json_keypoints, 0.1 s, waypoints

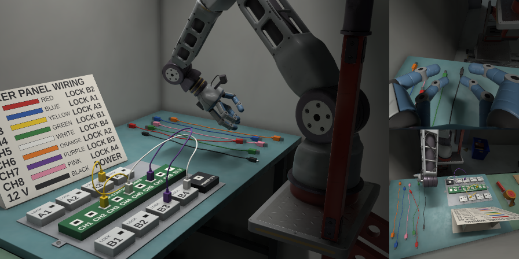R 637 -234 125, -72 -32 -62, -25 95 -19, 46, tips 18 -30 130, 18 32 130, -18 20 147, -18 -19 147. Base. Camera 50 986 533, 50 -81 -31, -85 -53 1
{"arm": {"points": [723.6, -196.2, 198.8, 645.7, -265.8, 131.0, 628.9, -202.8, 118.2], "thumb": [18.4, -30.4, 130.0], "index": [18.4, 32.1, 130.3], "middle": [-18.4, 19.6, 146.7], "ring": [-18.4, -19.0, 146.7]}, "base": [0.0, 0.0, 0.000]}

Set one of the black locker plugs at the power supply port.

{"arm": {"points": [728.9, -229.0, 152.6, 632.6, -275.1, 88.6, 626.7, -209.3, 84.3], "thumb": [18.4, -29.7, 129.7], "index": [18.4, 31.7, 129.9], "middle": [-18.4, 20.0, 146.5], "ring": [-18.4, -18.5, 147.1]}, "base": [0.0, -0.1, -0.001]}
